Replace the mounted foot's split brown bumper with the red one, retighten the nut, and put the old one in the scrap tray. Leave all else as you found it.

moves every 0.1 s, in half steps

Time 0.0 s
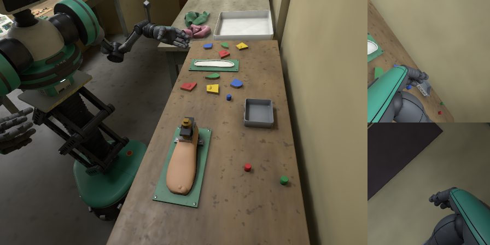C545 R394578350580493560555466423096t515488623i521606624m504606625r487607622l472604602e293639389 L482590465525494403405478477096t515512623i521394624m504394625r487393622l472396602e387635545

hold
B502499501
B507495505
B515491510
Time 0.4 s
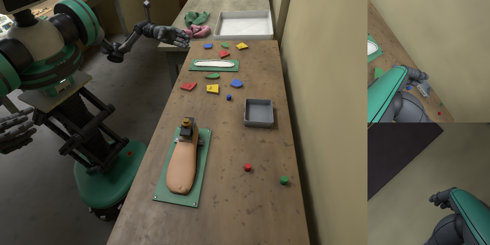C545 R396578349579493561555466424096t515488623i521606624m504606625r487607622l472604602e294639388 L482590465526494404405478476096t515512623i521394624m504394625r487393622l472396602e387635544

B523486516
B530482520
B536478524
B540476527
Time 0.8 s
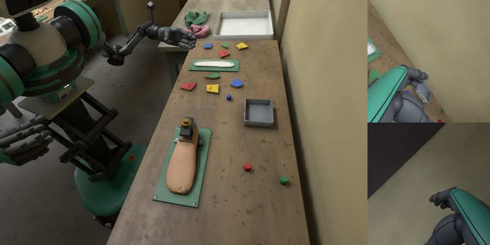C545 R411578339576493565560466427096t515488623i521606624m504606625r487607622l472604602e305639374 L490590460531494405407478470096t515512623i521394624m504394625r487393622l472396602e390635535

B544474530
B546472532
B547472533
B546472532
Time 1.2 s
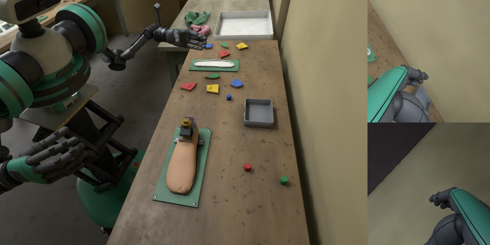C545 R434579327569493572566466433096t515488623i521606624m504606625r487607622l472604602e325639353 L502590455540495408410478462096t515512623i521394624m504394625r487393622l472396602e394635521

B545473530
B542475528
B537478526
B531481522
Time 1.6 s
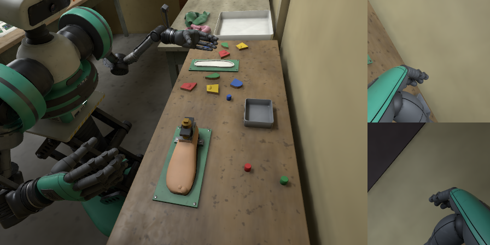C545 R455579319563493577571466439096t515488623i521606624m504606625r487607622l472604602e345639335 L512590451547495412413478455096t515512623i521394624m504394625r487393622l472396602e400635508

B525485517
B518489512
B510494507
hold
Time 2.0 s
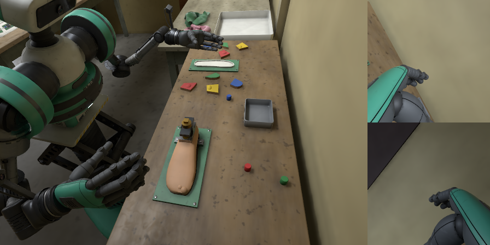C545 R463579316561493579573466441096t515488623i521606624m504606625r487607622l472604602e354639327 L517590450550495413415478452096t515512623i521394624m504394625r487393622l472396602e403635503

hold
hold
hold
hold
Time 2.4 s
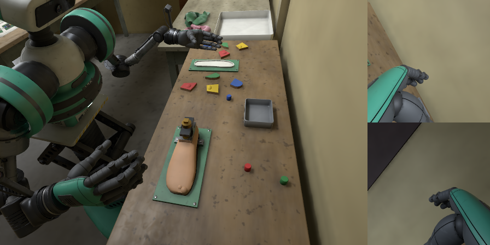C545 R462578316561493579573466441096t515488623i521606624m504606625r487607622l472604602e354639327 L516590451550494413415478452096t515512623i521394624m504394625r487393622l472396602e403635503

hold
hold
hold
hold
Li501500500r500507501l500501500
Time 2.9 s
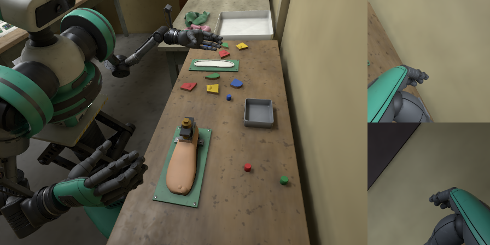C545 R462578316561493579573466441096t515488623i521606624m504606625r487607622l472604602e354639327 L516590451550494413415478452096t515512623i521394624m504394625r487393622l472396602e403635503

Li502500500m501500500r500533498l502518507
Lm502500500r502561474l505549500
Lr502554453l507562474
Li501500500r504529453l505542454
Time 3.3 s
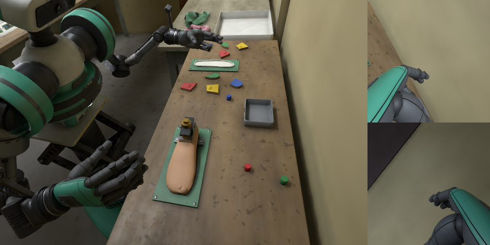C545 R462579316561493579573466441096t515488623i521606624m504606625r487607622l472604602e354639327 L516590451550494413415478452096t515512623i523394624m506394625r489454596l476447601e403635503

Lr502506473l503513462
Lr500501491l501500483
Lr500500495l501500494
Rm500499500 Ll500500496
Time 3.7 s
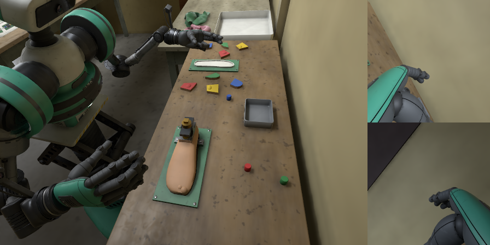C545 R462579316561493579573466441096t515488623i521606624m504606625r487607622l472604602e354639327 L516590451550495413415478452096t515512623i524395624m506394625r490460569l479461562e403635503

Ri498500500m500488501r500494501l500499500 Ll500500498
Ri496500500m500457488r500467498l502482507 Ll500500499
Ri495500500m502442464r502439474l505451500
Rm502458455r502446453l507438474
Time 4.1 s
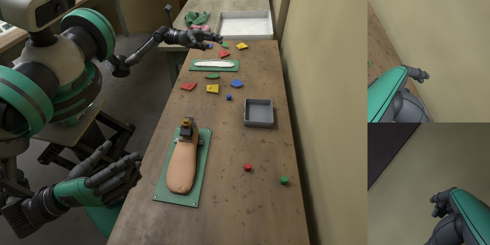C545 R462579316561493579573466441080t515488623i517606624m504562611r486568617l473581609e354639327 L516590451550495413415478452096t515512623i524395624m506394625r490460567l479461560e403635503

Ri498500500m502482466r504471452l505457452
Rr502494474l503485462
Rm500498493r500499492
Rr500500495l501502494
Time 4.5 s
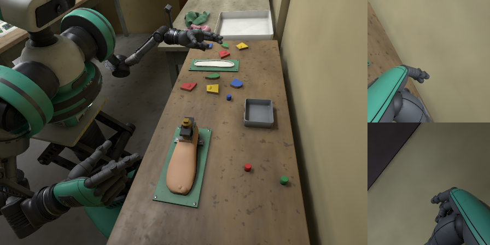C545 R462579316561493579573466441072t515488623i515605624m506544577r490540570l478538563e354639327 L516590451550495413415478452096t515512623i524395624m506394625r490460567l479461560e403635503

R506508504494498506500 L499498492506508498500t500495501i500508501m500505500
R519528509483490519500 L496498476517528491500t500490501i500514501m500511500
R533546514472484532500 L493496460527546482500t500489501i500514500m500512500
R546560519463480541500 L490494449534560477500t500487500i500511500m500512500
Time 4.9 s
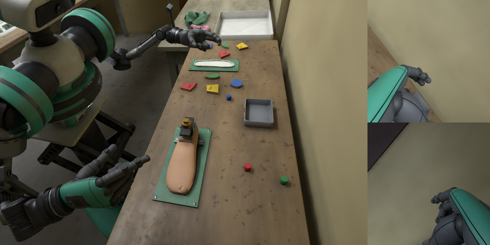C545 R466584318556509582580470449071t515488623i515606624m506543575r490540567l479539559e354634319 L515590446534502406407488466082t515503624i524408625m506404625r490460567l479461560e406627512

R550566522459478547500 L490492443540566475500t500488500i500512500m500512500
R550568522459478547500 L490490441540568475500t500488500i500513500m500512500e588442527
R550566522461480545500 L489488439540568473500t500488500i500505500m500512500e599456505
R544558521465482539500 L487488437540568473500t500496500i500504500m500505500
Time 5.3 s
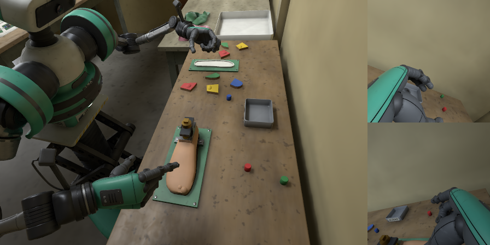C545 R475600323534547582594487469071t515488623i515606624m506543575r490540567l479539559e360619297 L511590434492527404401508511053t515488624i524422625m506419625r490460567l479461560e422613521

R533542516472486530500 L487490439538568473500t500497500m500505500e612480464
R523532512480490522500 L485494439536568473500t500497500e617502433
R515520507487496515500 L483496429538572467500t501486498i499506499m500507498r500499498l500500499e624498413
L480498417537580461500t500499500i500501500m501501500r500499500l500500499
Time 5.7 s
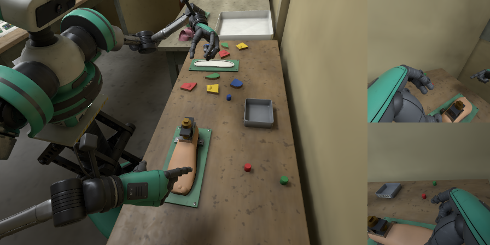C545 R480608325517564575597500478071t515488623i515606624m506543575r490540567l479539559e367605287 L507591422458556428421516559042t515481624i523425625m506425625r490460566l479461560e446610509

L477498411533588457500t500501500i500499500l501500500
L475502410529592456500l500500501
L473506410519594452500m500499500
L471510412511594453500
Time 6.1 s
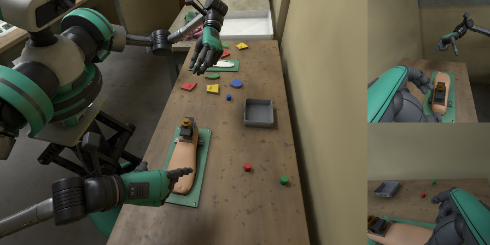C545 R480608325517565574597500477071t515488623i515606624m506543575r490540567l479539559e367604287 L502593405447581475478515596043t515482624i523424625m507424625r490459566l479461560e468602484

L470512416501594454500e548446386
L470514418491596457500e535434405
L470518422485598459500e524424418
L470520424481596461500e514424421
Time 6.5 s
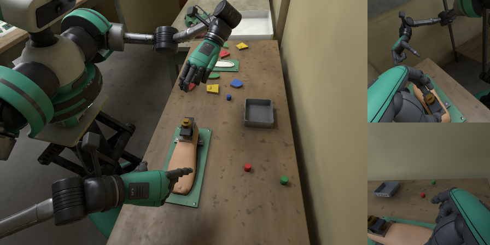C545 R480608325517565574597500477071t515488623i515606624m506543575r490540567l479539559e367605287 L497597390468595503549514586043t515482624i523424625m507424625r490459567l478461560e476589463

L469522428479594463500e506426421
L469522432479592465500e496430426
L474518444482576471500e494438440
L481514459486556479500e493450456
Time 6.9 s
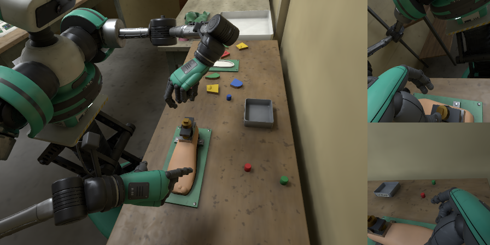C545 R480608325517565574597500477071t515488623i515606624m506543575r490540567l479539559e367604287 L492601376494600503592504538043t515482624i523424625m507424625r490459567l478461560e476574447

L490510479491532489500e494470478
L497502492496514494500
hold
hold
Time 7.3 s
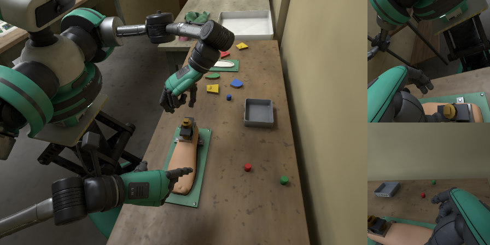C545 R480608325517565574597500477071t515488623i515606624m506543575r490540567l479539559e367604287 L491602374500600500597500524043t515482624i523424625m507424625r490459567l478461560e475570444

L500504500
L504520502
L510538503498498500500
L512548505
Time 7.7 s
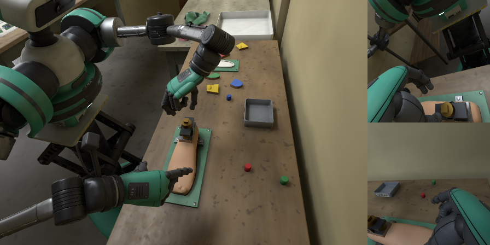C545 R480608325517564574597500477071t515488623i515606624m506543575r490540567l479539559e367604287 L492606374500600500597500524043t515482624i523424625m507424625r490459567l478461560e475572445

L510550505
L508546503
L504538502t500498500i500502500m500503500
L500532500t500495500i500505500m500505500
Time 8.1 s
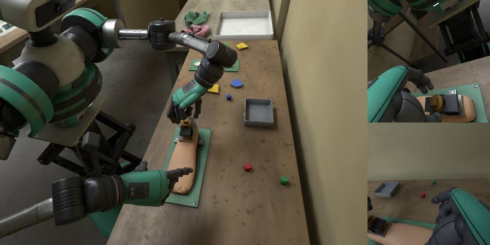C545 R480608325517564574597500477071t515488623i515606624m506543575r490540567l479539559e367604287 L494616375500600499597500524043t515482624i523424625m507425625r490459567l478461560e475577446

L498526500
L500516500t500496500i500505500m500505500
Lt500497500i500504500m500505500
Lt500497500i500504500m500505500
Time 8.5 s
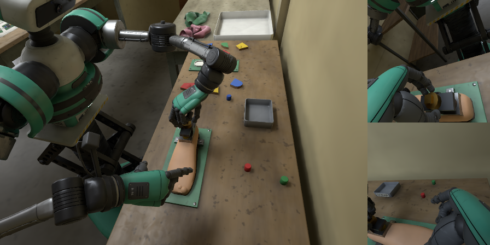C545 R480608325517564574597500477071t515488623i515606624m506543575r490540567l479539559e367604287 L494620374500600499597500524032t515477624i523430625m507430625r490459567l478461560e475579446

Lt500497500i500499500m500499500
Lt499496500i500499500
L502500502500496500500
L500498500500482500500t500496500e505494520
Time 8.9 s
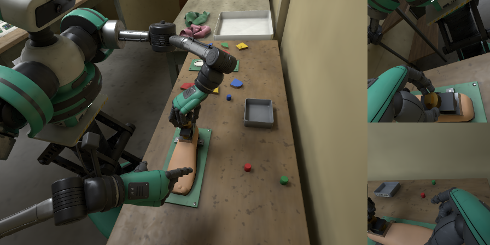C545 R480608325517564574597500477071t515488623i515606624m506543575r490540567l479539559e367604287 L494620374500600499597500525028t515473624i524429625m507429625r490459567l478461560e475579446

L500498500500464500500t500496500
L500496502500444502500
L500498502502426502500t501491497i500506499m500506498r500500498l501500499
L498498502502404502500t503480493i499511497m499511496r500500497l501500497e501504598
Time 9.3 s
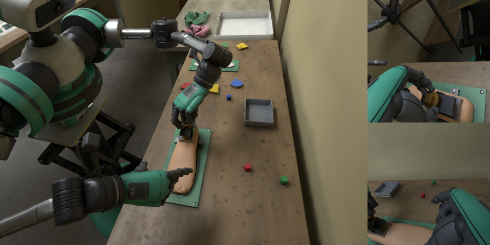C545 R480608325517564574597500477071t515488623i515606624m506543575r490540567l479539559e367604287 L494620374500600500581500558025t514470624i524430625m507430625r490459566l479461560e477580457

L498498502502388500500t505471488i498516495m499515494
L498496502502384500500m499513496r500500497l501500497
L500496500500386500500i498516496r500500497l501500497e488470581
L500498498500392500500m500512496r500500497
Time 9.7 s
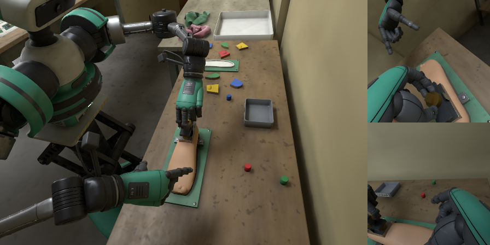C545 R480608325517564574597500477071t515488623i515606624m506543575r490540567l479539559e367604287 L494620375500600501516499599022t514469624i524431625m506433624r490460562l479461556e475577477

L500498498500398500500r500500497l500500498
L502500498500402500500
L502500498500400500500r500500497l500500498e501478490
L504500498500396500500
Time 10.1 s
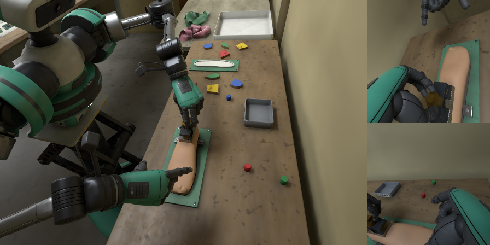C545 R480608325517565574597500477071t515488623i515606624m506543575r490540567l479539559e367604287 L493619375500600500449500586022t515470624i525432625m506434624r491460559l479461554e474570481

L504502498502388502500
L504502498502378502500t504470488i497514496r499499499l500499499
L506502500504374502500e510482395
L506502500504372500500t504470488m500509497r500499499l500499499
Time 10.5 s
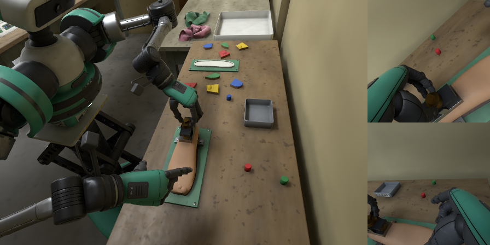C545 R480608325517565574597500477071t515488623i515606624m506543575r490540567l479539559e367604287 L493619374499600498402499522022t514471624i524433625m506435624r490459557l479460552e476567466

L504504500504372502500e495482380
L504506500506374502500e479448381
L504506500506374504500t506470488i498512496r499499499l500499499e467438384
L504504500506374502500
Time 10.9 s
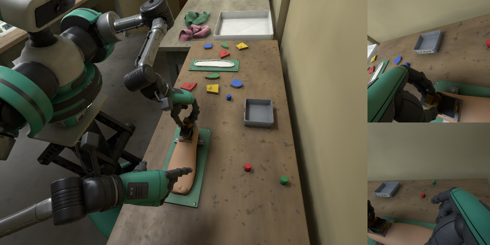C545 R480608325518565574597500477071t515488623i515606624m506543575r490540567l479539559e367604287 L493619374500600498421499438022t512471624i524434625m507435624r490459557l478459551e473558443

L502504502504408502500e485528435
L502504504502456502500t508469487r500499499
hold
hold
